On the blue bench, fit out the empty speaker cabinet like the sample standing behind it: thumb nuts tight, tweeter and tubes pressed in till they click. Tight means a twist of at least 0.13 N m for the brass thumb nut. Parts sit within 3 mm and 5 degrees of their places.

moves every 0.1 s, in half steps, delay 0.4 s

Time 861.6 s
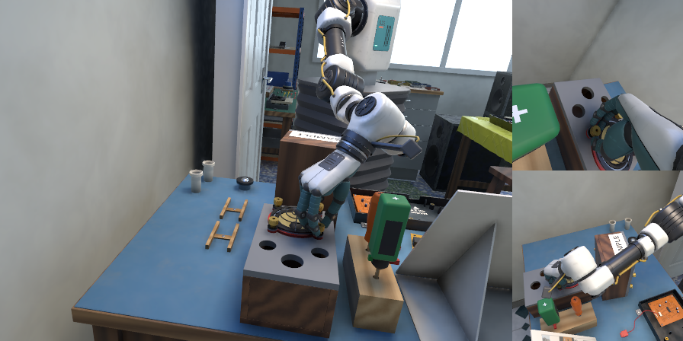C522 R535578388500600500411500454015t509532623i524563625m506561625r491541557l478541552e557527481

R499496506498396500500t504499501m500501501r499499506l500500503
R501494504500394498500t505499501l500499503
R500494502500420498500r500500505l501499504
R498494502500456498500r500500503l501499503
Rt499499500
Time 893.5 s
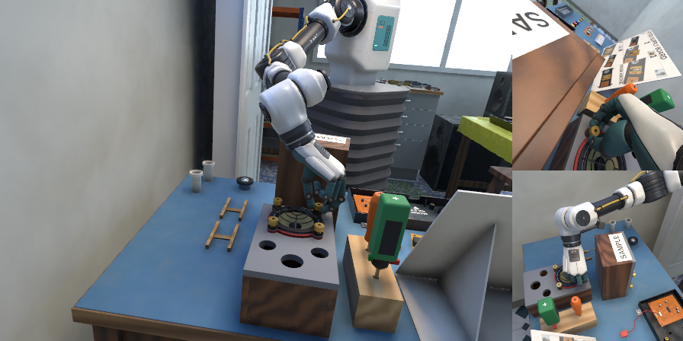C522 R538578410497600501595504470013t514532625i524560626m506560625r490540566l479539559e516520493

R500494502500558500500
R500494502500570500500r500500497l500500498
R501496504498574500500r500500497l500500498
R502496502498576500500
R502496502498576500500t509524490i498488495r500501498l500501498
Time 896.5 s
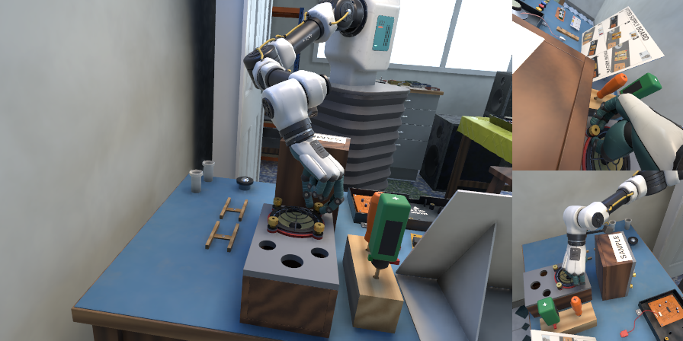C522 R537578410497600502586504450015t508532623i524562625m506563624r490542557l478542552e510519498

Rt505498501i500502500m500502500l500499503
R501492504i500502500m500501500l500500503
R501486504r500500502l500500502
R500472502r500500502
R498460500498504500500r500500502
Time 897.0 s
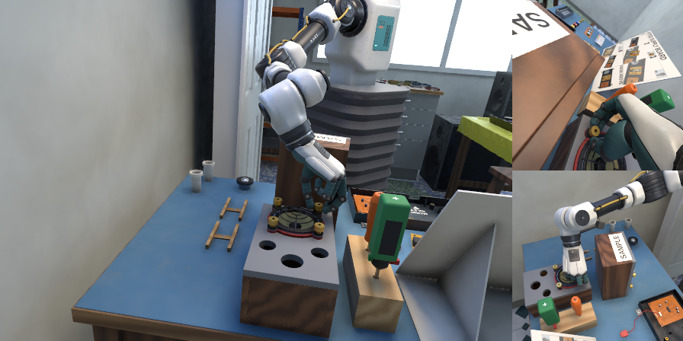C522 R538578410497600501596503471018t511530624i524563625m506563625r490541560l478541555e517520493

R484456493498514500500r500500502l500500501
R466466484498528500500
R455478476500538500500t501499500
R452484475498542500500l501499501
R457488476498542500500
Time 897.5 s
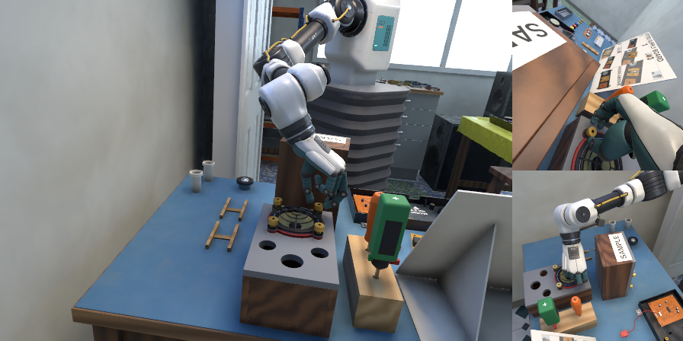C522 R537574409497600501595503470020t514529624i524565625m506564625r490540565l478540558e515518493

R459492477496542501500
R465496476494542501500
R469500477492540502500
R473502479492540502500
R475506478494542501500
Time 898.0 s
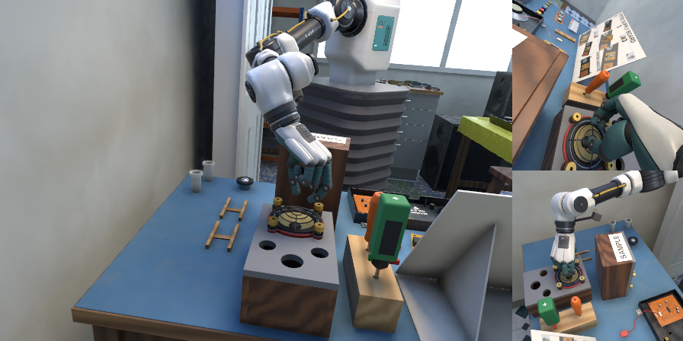C522 R528569404497600501583503444021t515529624i524565625m506564625r490540566l479539559e509513495

R476504480496542501500
R478502482498540498500
R477500484500540498500
R479500486503540495500
R482504489503536495500
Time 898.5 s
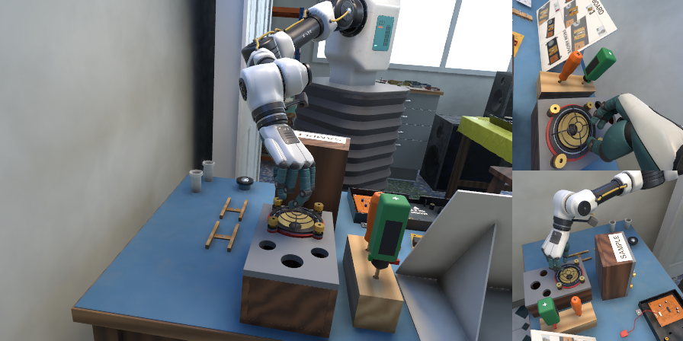C522 R520570397496600498559500419021t515528624i524565625m506564625r490540566l479539560e507513497

R486512492503530495500
R491514496502518498500
hold
R500498502498502500500
hold
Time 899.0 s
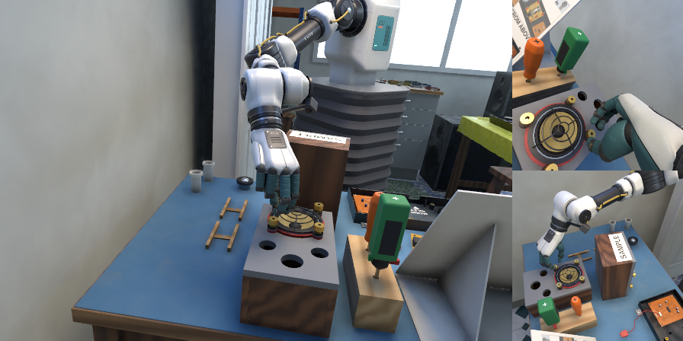C522 R514571393499600500530500405021t515528624i524565625m506564625r490540566l479539560e509516496

hold
hold
R501504504t500501500i499499500m500499500
R501512504t501508498i499496499m500496498r500500499l500500499
R501516504t500504499i499498499m500498499r500500499
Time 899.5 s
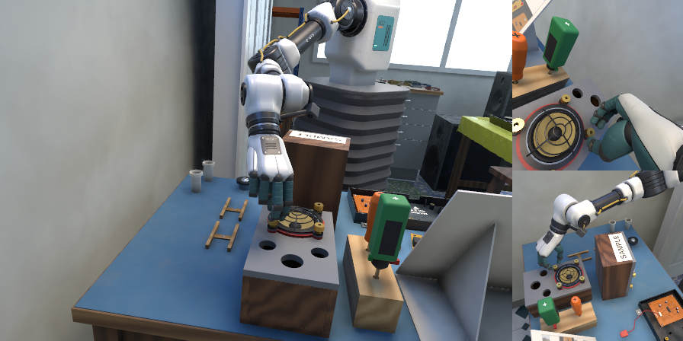C522 R513574392500600500522500402021t515528624i524565625m506564625r490540566l479539560e511518496

R503514504t501511497i499494498m500495498r500500498l500500498
R503510504t501515496i499493498m500493498r500500497l501500497
R503506504t501514496
Rr500500497l501501497
Rt501508498i500496499m500497499r500500497
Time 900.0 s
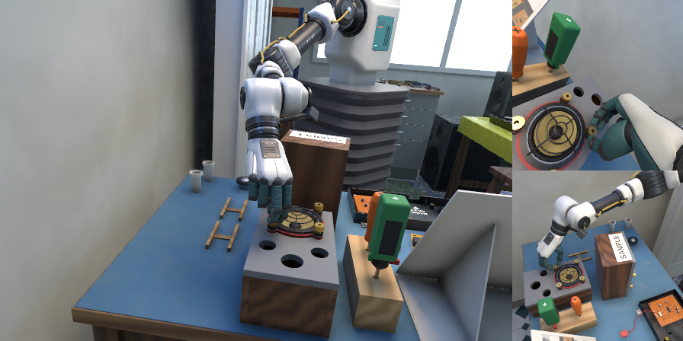C522 R513576392500600500522500402014t516533623i523562625m506562624r490540565l479539559e512519496

Rt501504499i500497500m500499500l500500498
Rt501501500i500499500m500500501r500500497l500500498
Rt501500500m500501500l500500498
R503502504t500501500r500500499l500500499
R505494503t500501500i500499500m500499500r500500501l500500501
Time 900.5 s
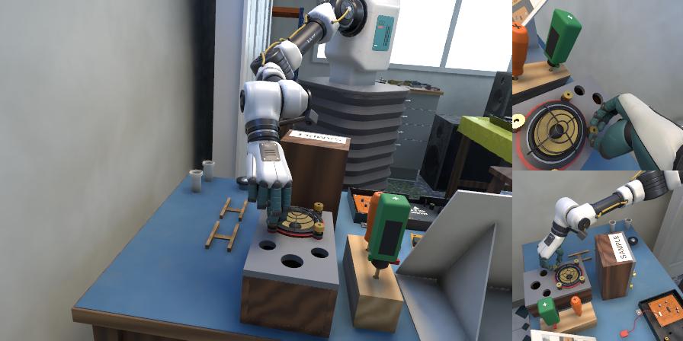C522 R513577392500600499522499402010t515535623i524561624m506560624r490540561l479540555e513520496

R505488503t500499500i500502500m500501500
Ri500503500m500502500
Rr500500501
Ri500501500
R501498504
R501502504t500499500m500501500l501500501
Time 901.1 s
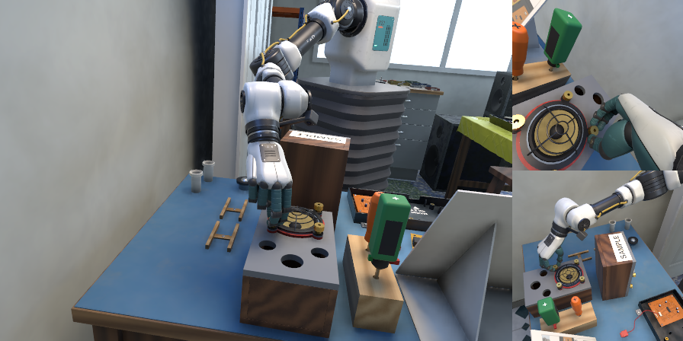C522 R513577392500600500522500402013t515533624i524562625m506561625r490540560l479540554e513520496

R501504504t500498500m500502500r500500502l500500502
R503504504i500501500
Rt500497501m500502501r500500502l500500502
Rr500500502l501499502
Rt500498501i500501501r500500502l501499502
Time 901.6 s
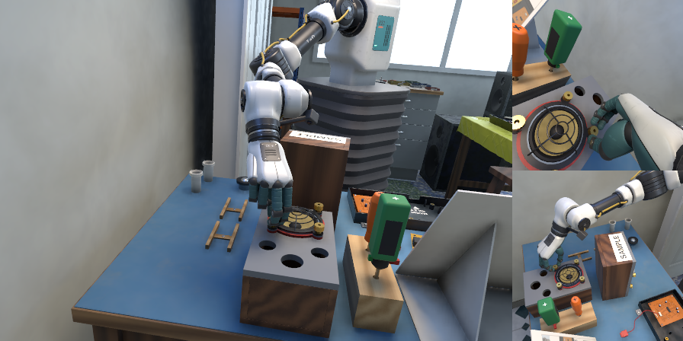C522 R513577392500600500522500402016t515532623i524564625m506563624r491540561l479540554e513520496

Rt500499500r500500502l500500502
Rt500499500l500500502
Rt500505500i500495500m500495500r499500502
R500496502t500505500i500494500
Ri500494500m500495500
R502496502500502500500t500504500i500496500m500496500
Rt501510497i499495498m500496498r500501499l500500499
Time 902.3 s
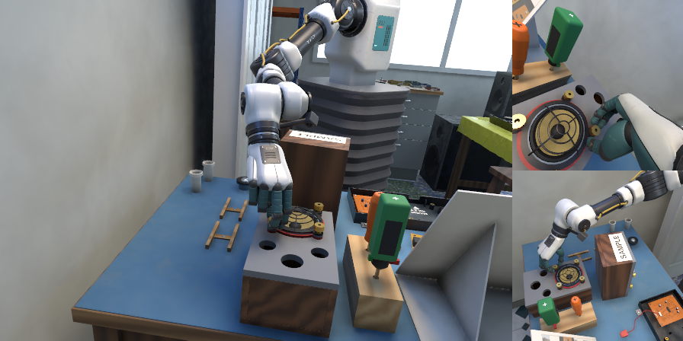C522 R513578392500600500522500402022t515528624i524565626m506565625r491540565l479539559e513521496

Rt502521492i498490496m500491496r500500497l500500497
R501496504500506500500t504529487i497486494m499488493l501500497
R501496504500524500500r500500497
R503496504500544500500t503529487i498485494m499487494r500500497l501501497
R503494504500566502500i498484494
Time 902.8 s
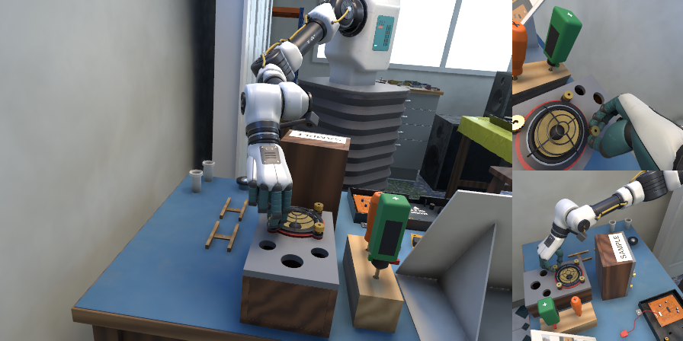C522 R513578392500600500521500402012t515533625i524559626m506560625r490540566l479539560e514521495

R502494502500580502500t503527488r500500497
R504494501500588500500i496485494r500501497l500500498
R504496499500604500500t506525490i496487495m500489495l500500498
R502494502500606500500t508522491i497490496m500489495r500501497l500500498
R502494502500574502500t509520493i497492497m500491496l500501498
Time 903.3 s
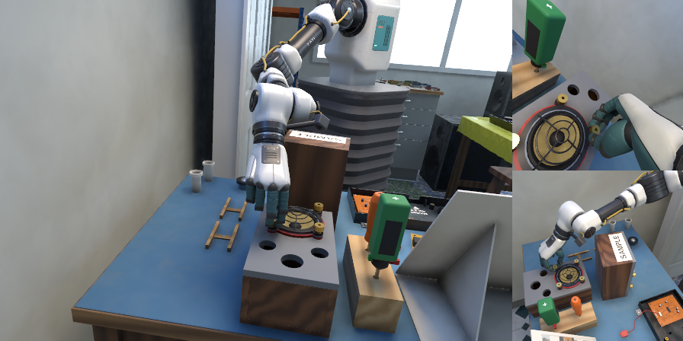C522 R513578392500600500496500400007t515536623i525558625m505558624r490540561l479540555e514524498

Rt510518493i498493497m500491496r500501498
R501494504t510516495i498494498m500492497r500501499
Rt508513496i499496499m499493497r500501499l500501499
Rt508512496
Rt504506498i499497499m500496498
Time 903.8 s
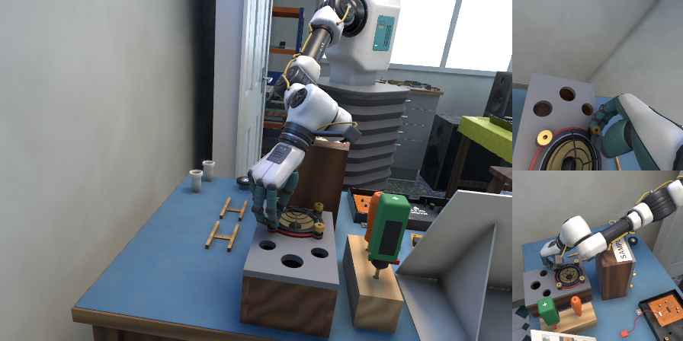C522 R514578392501600500429501430006t510536623i524556625m506560625r490541557l478540552e532531491

R500496502t498499500i500500499m501501501r500499500l500499501
Rt498497500i500502500m501503501
Rt498496500i500505500m500505500
R501496504500498500500t499496500
Rt501496500i500505500r500500503l501500502
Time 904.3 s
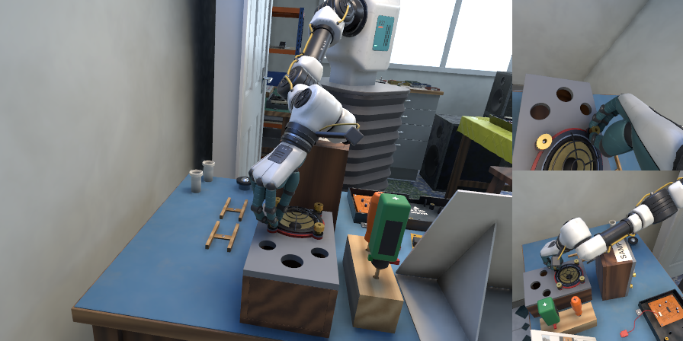C522 R514578392500600500427500432005t514537623i524556625m506558625r490542556l478542551e533531491

R499498504500474500500t502497500m500501500r500499505l501499504
R499498504500438500500t502497501i500503501r500499506l501498505
R499498506500410500500t502498501r500499506l501499505
R499498506500400500500t501498501r500500505l501500504
R499498504498404500500
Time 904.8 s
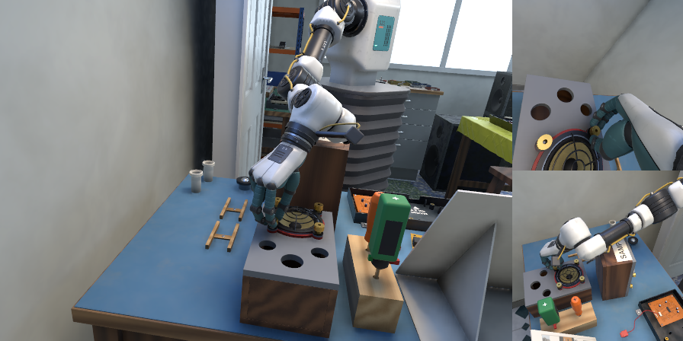C522 R514578392500600500427500431014t512533623i524561625m506563625r490541557l478540552e532531491

R500498502498414498500
R502496502498424498500
R502494502500444498500
R502494502498470500500
hold
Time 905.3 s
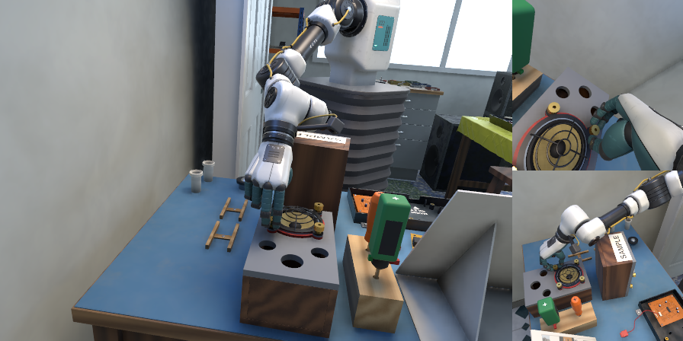C522 R513578392500600501483501401017t515531624i524564626m506563625r491540565l479539559e516526497

hold
hold
R501496506t500504501i500494500m500496501
R501496506
R501496506500502500500t500505500m500495500
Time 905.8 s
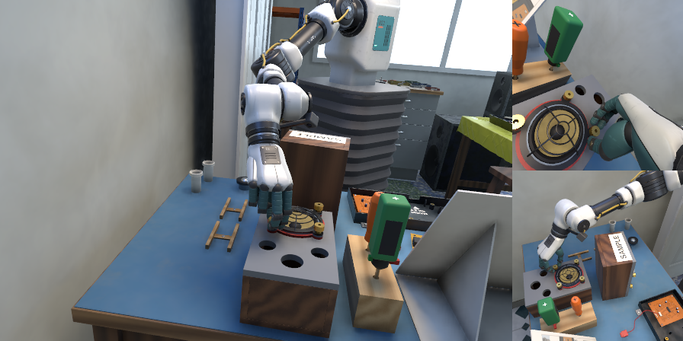C522 R513578392500600500522500402018t515530624i524564626m506563625r491540566l479539559e514521495

Rt501503499i499497499m500499499
R501496504500502500500t501509497i499495498m500496498r500501498l500500498
R501494504500506500500t502514495i498492497m500494497r500500497
R503494504500524500500t502516494i498491496m499492496l500500497
R503494504500544500500t502519493i498489496m499491496r500500497
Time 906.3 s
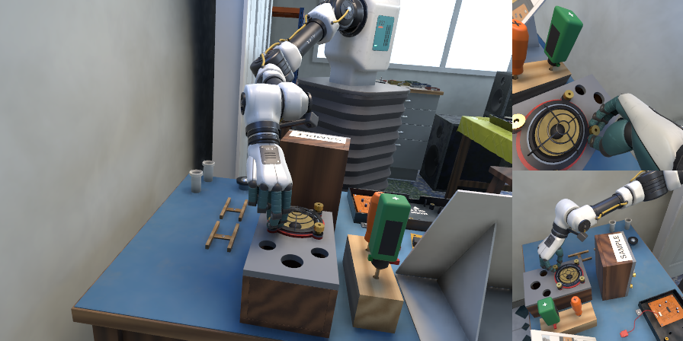C522 R513578392500600500521500402011t515534625i524560626m506560626r491540566l479539559e513521496

R503494504500566500500t503520492m499491495r500500497l501501498
R503494504500580500500t505523491i498488496m500489495l501501498
R503494504500590500500t506524490i497488495m500488494r500500497l501501498
R500494502500604502500t508524490i497488495l500500498
R500494502500606502500t511522490i497490495m499486493r499500497l500500498
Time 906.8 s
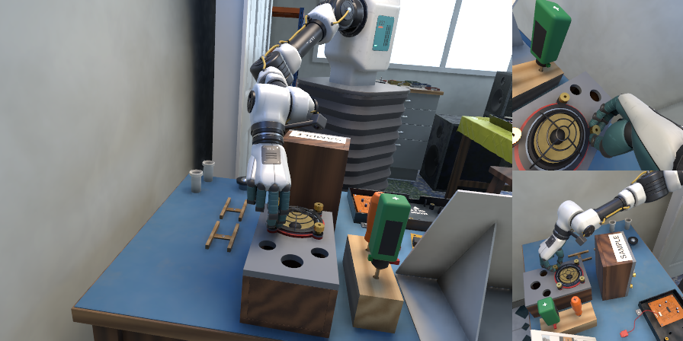C522 R513578392500600500503500400008t513536624i524558625m506559625r491540562l479539556e513522497

R505492503500574502500t512520492m499490496r499501498l500500498
Rt514518493i497490496m499491496
Rr500501499l500501498
R499494504498502500500t513519493r500501499
Rt509519493i497490497m499489495r500501499
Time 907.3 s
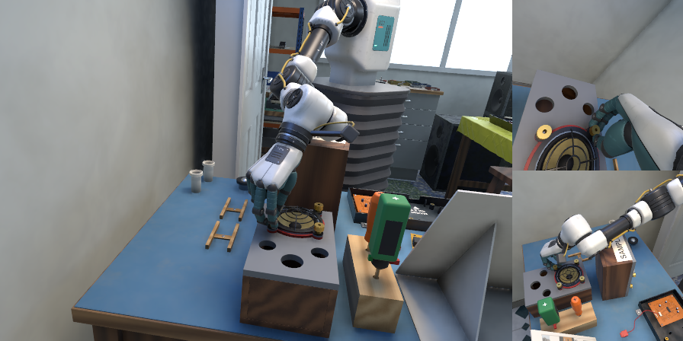C522 R513578392501600500432501427005t507538622i525557625m507559624r490540558l479540553e528531493

Rt508519493r500501499
Rm499490496r500501499
Rt508517493r500501499
Rt505511496i499494498m500495498
Rt501504499i500498499m500498499
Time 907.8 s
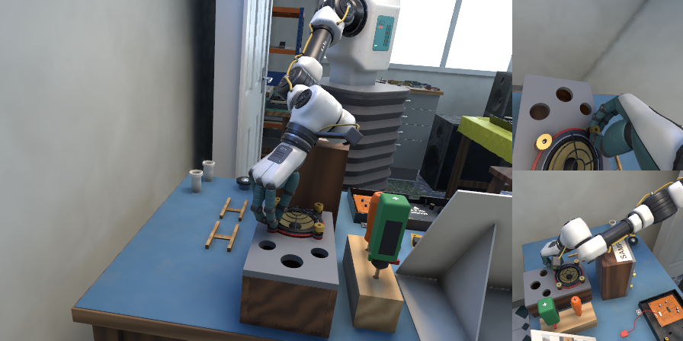C522 R513578392500600500426500432006t513537623i524557625m506559625r490542557l479541551e532531491

Rt500499500i500501500m500501500r500499501
Rt500497500i500504500m500504500r500499501
Rt500495500i500506500m500506500
Rt500496500i499505500m501504500r500500501l500500501
Rt500496500i499504500r500499504l501499503
Rt500497501m501502501r500499505l501498505
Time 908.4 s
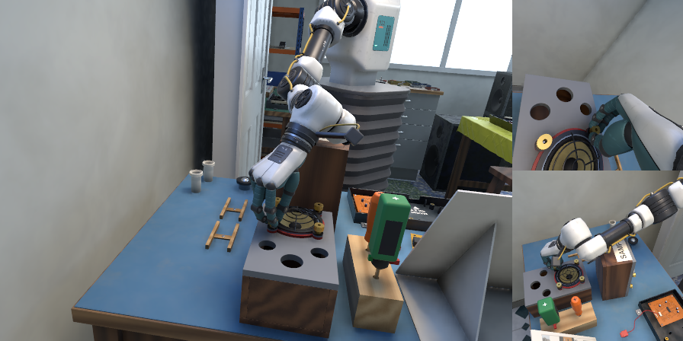C522 R514578392500600500426500432005t515537623i524556625m505557624r490542556l479541551e532531491

Rt500497501i500502500r500499506l501498506
Rr500500505
Rl500500503
Rr499500502l500500502
hold
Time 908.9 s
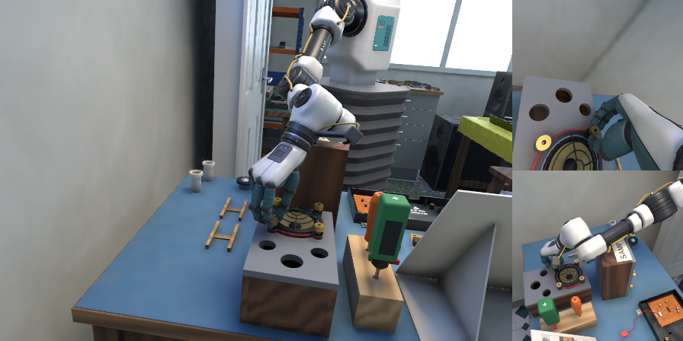C522 R513578392500600499426500432016t515532624i523563625m506563625r491540561l478540555e532531491

Rr500500501l501500501
R501502504502476500500r500500501
R501502504502438500500
R499502506500408500500
R499500506500398500500
R499500506500402500500
R501498504498414500500
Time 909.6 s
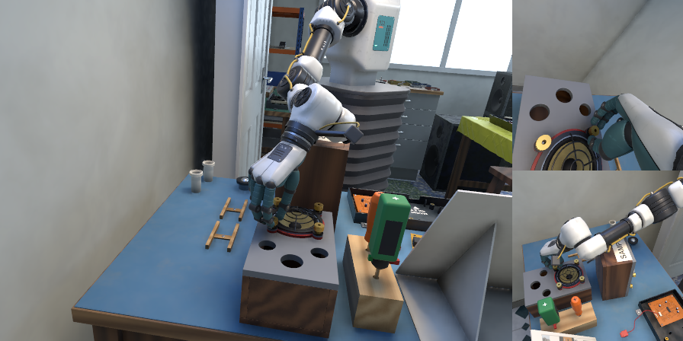C522 R513577392500600500429500430018t515531624i523564625m506564625r490540566l479539559e531531491

R500496502498424498500
R502494502498442498500
R502494502500466498500
hold
hold
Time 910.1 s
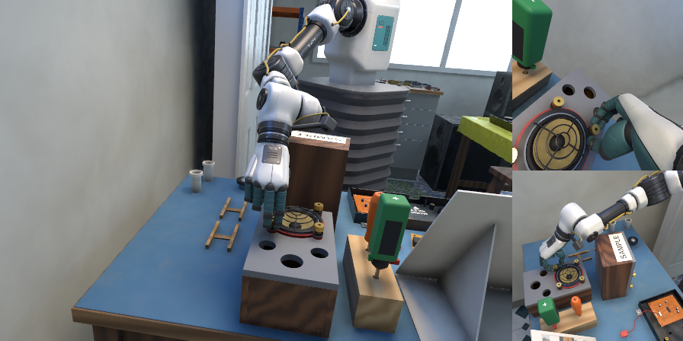C522 R513578392500600501496501400019t515530624i524564625m506564625r490540566l479539559e515524497

hold
R503496506t500505500i500496500m500496500
R503496506500502500500
R503496504t500505500m500495500
Rt500503500i500496500m501500500
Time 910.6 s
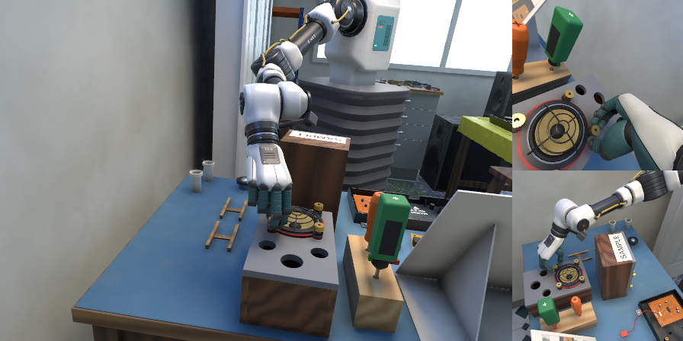C522 R513578392500600500522500403019t515530624i524564625m506564625r490540566l479539559e514520495

R503496504500502500500t501510497i499496499m500495498r500500499l500500499
R501496504500506500500t503522491i498491496m499490495r500500497l500500497
R503496504498524500500t504529487i498487495m499486493
R503494504498544502500t504527488r500500497
R502494502500566502500t504528487i498486495m499486493r500500497l501501498
